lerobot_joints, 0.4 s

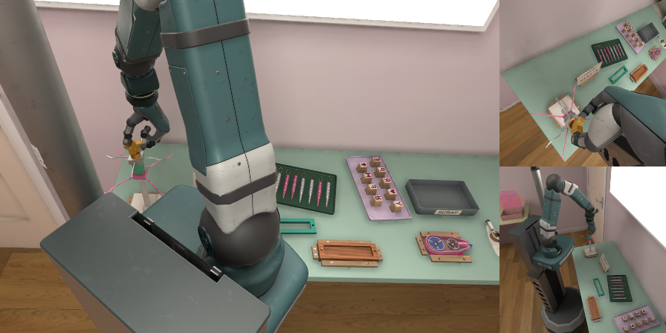R joints -69 15 124 41 110, 185 395 283, -45 40 -80, 60 -52 -60, 17, tips 9 24 124, 16 67 125, 6 45 63. Torso joints 740. Base. Camera -183 -164 872, 58 37 -72, 59 -81 6
{"j1.pos": -68.8, "j2.pos": 15.2, "j3.pos": 123.8, "j4.pos": 40.6, "j5.pos": 110.2, "grip.pos": 17, "thumb_x.pos": 9.2, "thumb_y.pos": 24.0, "thumb_z.pos": 123.8, "index_x.pos": 15.5, "index_y.pos": 66.7, "index_z.pos": 125.0, "middle_x.pos": 6.5, "middle_y.pos": 44.7, "middle_z.pos": 63.0, "t1.pos": 739.7, "forward.pos": 0.0, "left.pos": 0.0, "turn_left.pos": 0.0}

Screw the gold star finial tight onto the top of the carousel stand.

{"j1.pos": -70.0, "j2.pos": 14.6, "j3.pos": 124.9, "j4.pos": 40.3, "j5.pos": 123.5, "grip.pos": 2, "thumb_x.pos": 24.1, "thumb_y.pos": 61.1, "thumb_z.pos": 108.8, "index_x.pos": 20.8, "index_y.pos": 34.7, "index_z.pos": 111.8, "middle_x.pos": 6.5, "middle_y.pos": 44.7, "middle_z.pos": 62.9, "t1.pos": 739.6, "forward.pos": 0.0, "left.pos": 0.0, "turn_left.pos": 0.0}
